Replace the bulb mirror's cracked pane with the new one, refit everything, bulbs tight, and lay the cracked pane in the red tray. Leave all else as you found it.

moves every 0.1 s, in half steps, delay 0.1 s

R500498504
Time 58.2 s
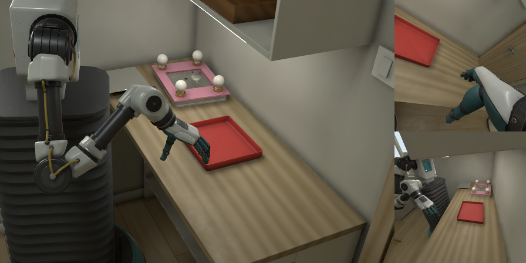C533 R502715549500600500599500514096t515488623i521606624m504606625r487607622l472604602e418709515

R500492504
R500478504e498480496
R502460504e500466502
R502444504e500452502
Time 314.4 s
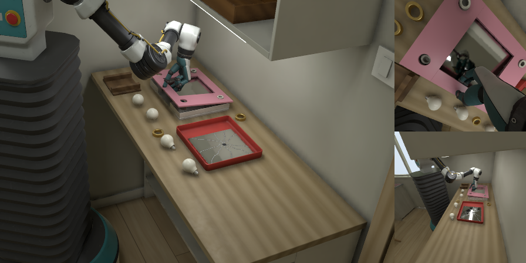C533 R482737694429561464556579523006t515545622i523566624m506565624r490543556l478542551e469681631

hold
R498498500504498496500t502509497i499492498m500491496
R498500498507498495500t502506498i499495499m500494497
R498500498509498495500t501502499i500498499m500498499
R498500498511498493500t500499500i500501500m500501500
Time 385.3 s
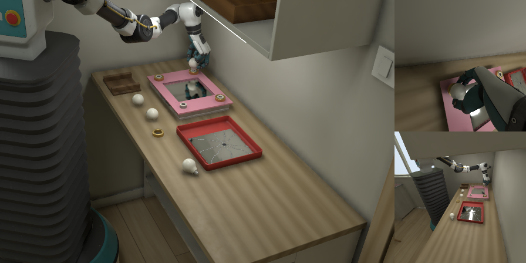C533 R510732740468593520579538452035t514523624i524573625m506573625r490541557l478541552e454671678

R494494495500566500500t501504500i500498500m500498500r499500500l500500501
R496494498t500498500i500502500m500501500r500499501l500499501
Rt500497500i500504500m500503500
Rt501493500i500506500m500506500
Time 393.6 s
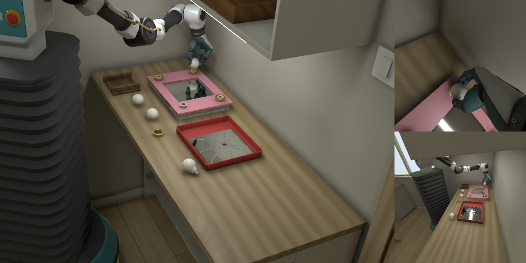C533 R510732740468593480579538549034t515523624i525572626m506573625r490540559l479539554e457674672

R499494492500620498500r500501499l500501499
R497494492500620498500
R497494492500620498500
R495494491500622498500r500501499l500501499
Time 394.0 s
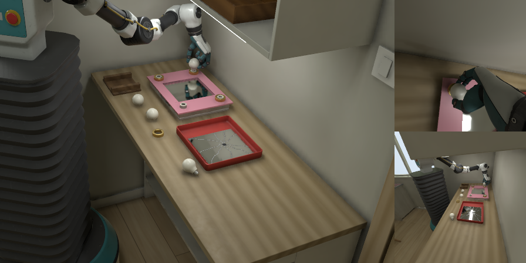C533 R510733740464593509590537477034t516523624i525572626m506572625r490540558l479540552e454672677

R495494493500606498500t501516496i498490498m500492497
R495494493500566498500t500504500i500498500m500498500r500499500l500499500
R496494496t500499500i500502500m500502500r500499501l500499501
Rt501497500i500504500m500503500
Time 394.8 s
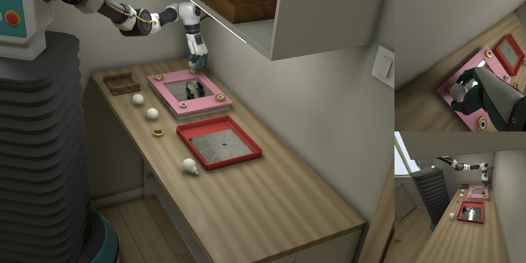C533 R510732740475593528562537431052t516514624i525581626m506581626r490540559l479540554e453668681

Rr500499503
Rr500500502l501499503
R496496500r500500502l500500502
Rt500501500i500499500r500500502
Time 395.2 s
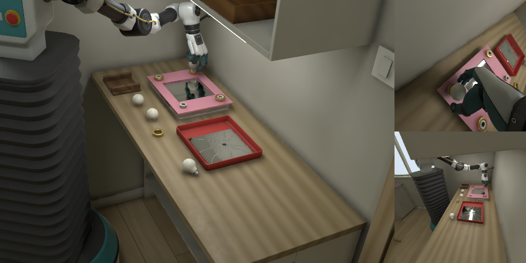C533 R510732740475593527563537431055t515512624i524582626m507582626r491540564l479539559e453668682

Rr500500502
hold
hold
R498494500500456500500
R500494500500412502500
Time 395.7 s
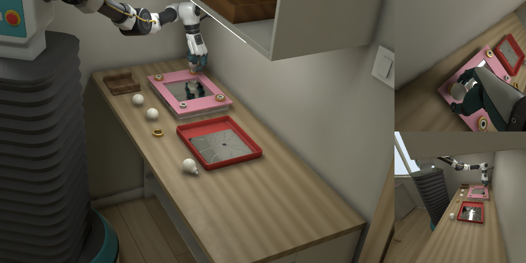C533 R509732740473593525568537436054t515512624i524581626m507582626r491540566l479539559e453669681

R502496500500384500500
R502494502500380500500
R498496504500378500500
R495494506500378500500
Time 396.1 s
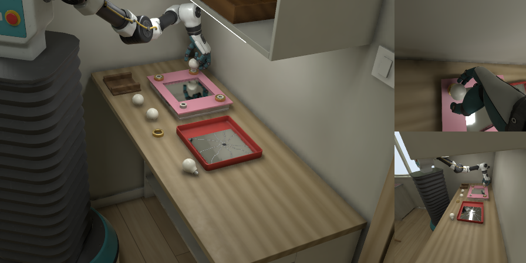C533 R510732740463593498593537503054t515512624i524581626m507582626r491540566l479539559e455673675

R494496503500380500500
R496496502500382500500
R494496501500382502500
R494496501502384502500
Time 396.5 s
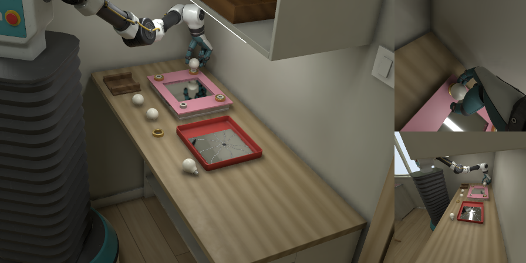C533 R509732740475592472562538568054t515512624i524581626m507582626r491540566l479539559e458673673

R494494501502386500500
R492496499502384500500
R492496497500386500500
R492496497500390500500t500501500i500499500m500498500
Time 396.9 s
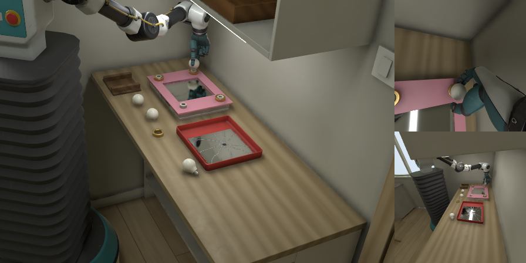C533 R510732740501593462498538593054t515512624i524581626m507582626r491540566l479539559e460667677

R492494497500416500500t500512500i500488500m500487500
R494494497502454500500
Rt500511500i500492500m500492500
R499496494500502498500t500499500m500498499
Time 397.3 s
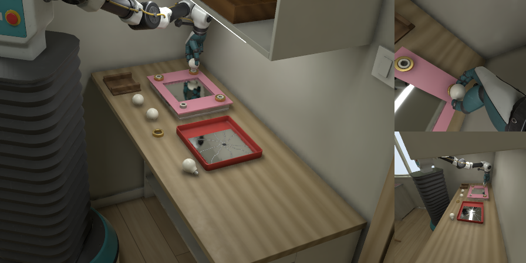C533 R509732741514593466463537585038t515520625i524573626m507573626r491540566l479539559e461662681

R499496494498528498500t500509498i499493498m499494497r499500499l500500499
R500496496498566500500t501518495i498488497m499489496r500500497l501500497
R503496494500598500500t502525493i498485496m499486495
R505494494502612498500r500500497
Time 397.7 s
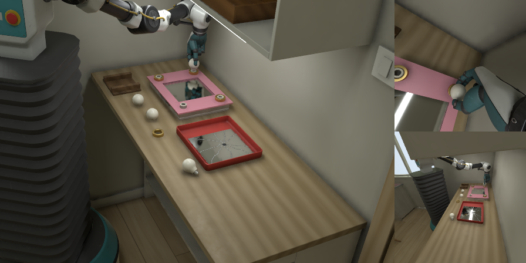C533 R509733740501592462495538592035t514522624i524572626m506573625r490540563l479539557e460667677

R505494494500616498500i498485496m500485495r500500497l501500497
R503494494500616498500
R503494492500618498500r500500497
R501494492500620498500r500500497l500500498
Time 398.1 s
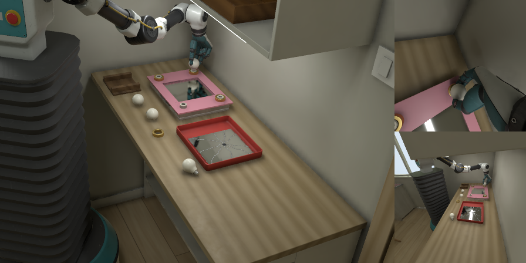C533 R509733740475593472561538570035t514522624i524572626m507573625r491540560l480539554e458673672

R501494490500620500500
R499494490500622500500
R497494490498622500500r499501498l500501499
R495494491498622498500
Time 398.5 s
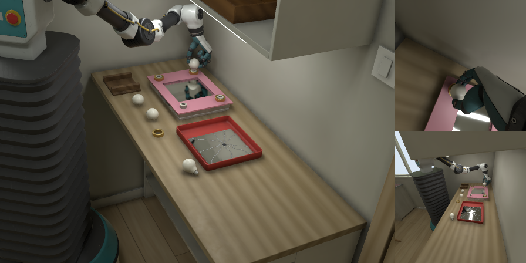C533 R510733740462592498592538505035t515522624i524572626m507573625r491540558l479539553e455674674

R495494491498622498500
R493494491500622498500r500502499l500501499
R493494493500606500500t502516496i499490498m499490497r500501500
R492494495500566500500t500504500i500498500m500498500r500499500l501500500
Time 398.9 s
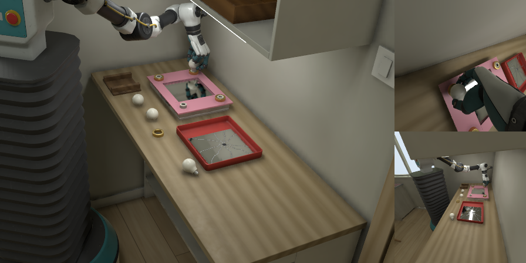C533 R510733740472593525569538439035t515522624i524572626m506573625r490541557l478541552e454669680

R494494497t500499500i500502500m500502500l500499501
Rt500496500i500504500m500503500r500499500
Rt500493500i499507500m500506500r500500501
Rt500491500i499509499m500508499r500500502l500500502
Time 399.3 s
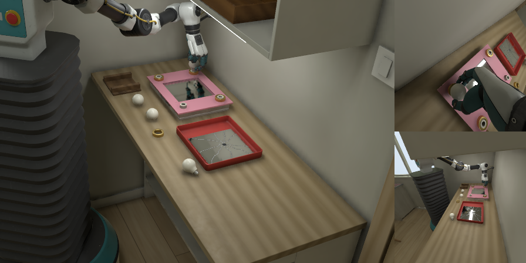C533 R509733740475593528562538431043t515518624i524576626m506577626r490540557l478540552e453668681

Rt500494500i499506499m500506499r500501505l501499505
Ri500502500m500502500r500500504
Rr500499503l501500502
Rr500500502l500500502
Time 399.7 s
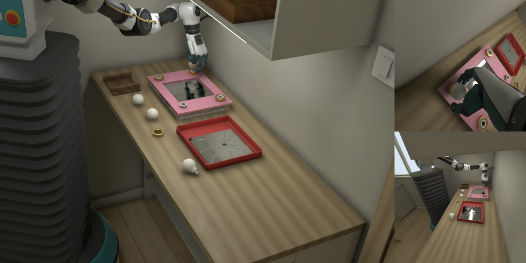C533 R509733740475593528562538431054t515512624i524582626m506582626r490539562l479539557e453668682

R498496496r500500502
Rr500500502
Rr500500502l500500502
Rr500500502
hold
R498494498500498500500
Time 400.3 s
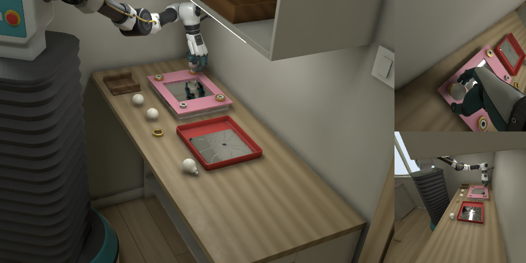C533 R510733740475593528562538431054t515512624i524581626m506582626r490540566l478539560e453668681

R500494500500468500500
R500496502500426500500
R500496502500392500500
R500496502500380500500
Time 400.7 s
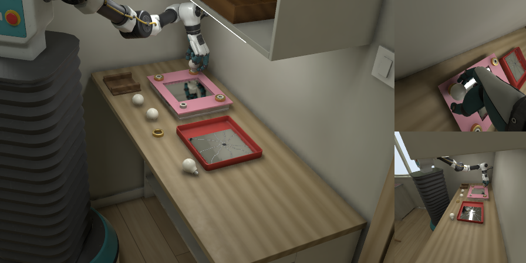C533 R509733740465593515584538461054t515512624i524581626m506582626r490540566l478539560e454671678

R500494504500378500500
R498496504500378500500
R496496504500380500500
R496496504500380500500
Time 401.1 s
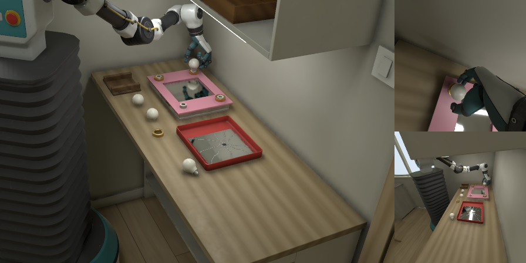C533 R510733740465592485586538534054t515512624i524581626m506582626r490540566l478539560e456673673

R494496503502382500500
R494496501502384500500
R492494499502384500500
R492494499500384500500
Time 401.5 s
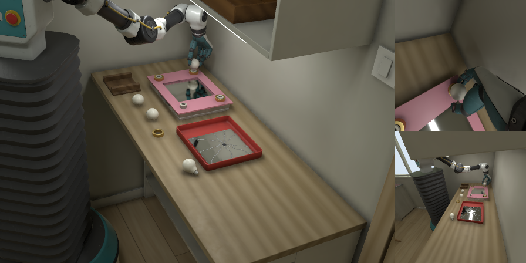C533 R510733740485593465537538585054t515512624i524581626m506582626r490540566l478539560e459671674

R492496499500386500500
R492496497500390500500
R492494495500404500500t500510501i500490500m500490500
R494494495500442500500t500512501i500488500m500488500
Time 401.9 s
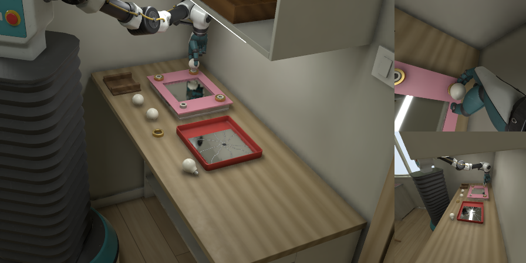C533 R510733740512592464472538588051t515514624i524580626m506580626r490540566l478539560e460663680

Rt500512500i500488500m500488500
R496496496500500500500t501503499i499498499m500499499r500501500
R499494494500518500500t501513496i499493498m500495497r500501498l501500498
R501494494500554498500t503526492i498488496m499489495r500500497
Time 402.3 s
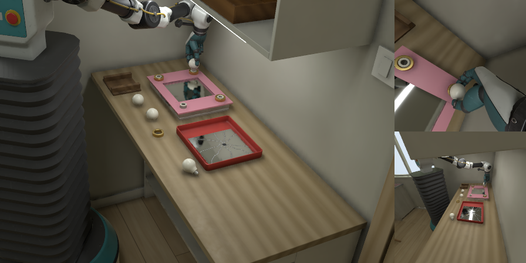C533 R510733740513593464466538586037t514522624i524574626m507574625r490540565l478539559e460662681

R502494496500588498500t503529491i498485496m499486495r500500497l501501497
R502494496500608498500t504530490i498480495m499482494r500500497
R502494496500612498500r500500497l501500497
R502494496500614498500r500500497l500500498
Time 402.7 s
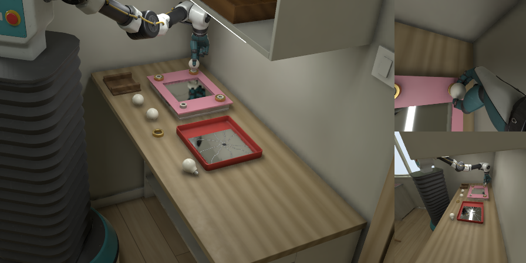C533 R510733740490592463524538589034t514524624i524574625m506573625r490540562l479540556e459670675

R502494496502614498500t504530490r500500497l500500498
R501494494502616498500r500500497l500500498
R501494494500614498500
R501494494500614498500t504529490i498482495r500501498l500501498
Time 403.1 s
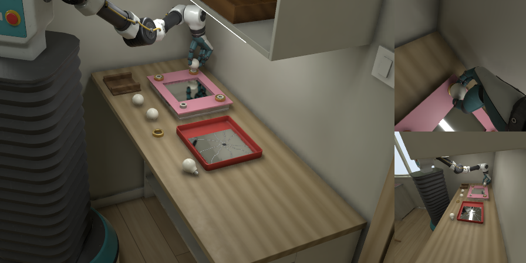C533 R510733740468593480579538548034t514523624i524573625m506572625r491540558l479540553e457674673

R499494494500610498500i498482496m500484495l500501498
R499494494502602498500t504528491i498483496m500485495
R499494494500590498500r499501499l500501499
R498494496500580498500t504527492i497484496m499485495
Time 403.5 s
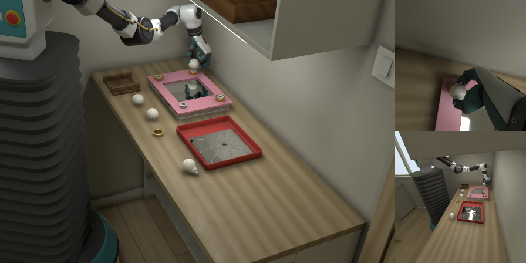C533 R510733740463593505592538488034t513523624i525572625m507572625r490541557l478541552e455673675

R496494496500574498500t505526492i497485496m499486495r499501499
R497494494500570498500t507525493i497486497r500502499
R497494494500560500500t509524494
R496494496500538500500t510523494i498487497m499486496
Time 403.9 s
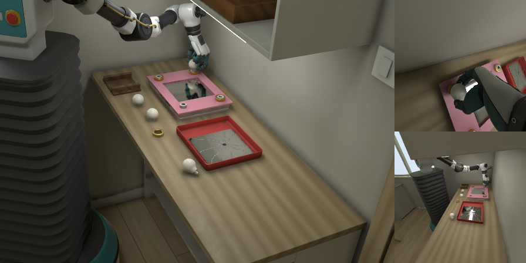C533 R510733740469593521577538449034t510523624i524572626m507573625r490543556l478542551e454670679

Rt511523494m499487496
Rt512522494i498488497
Rt513522494
hold
Rt514523494
hold
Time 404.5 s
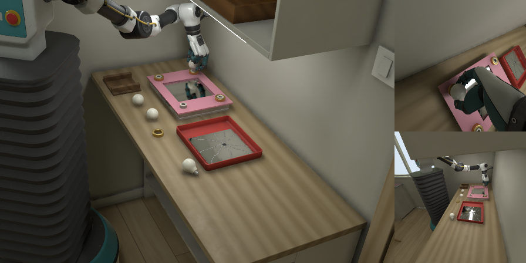C533 R510733740470593523574538444035t510523624i524572626m507573626r490543556l478542551e453670680

R496492498
Rt515524493m499486495
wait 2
Rt510516497i498491498m499491497
Rt502504500i499498500m500498500
Rt500498500i500501500m500501500
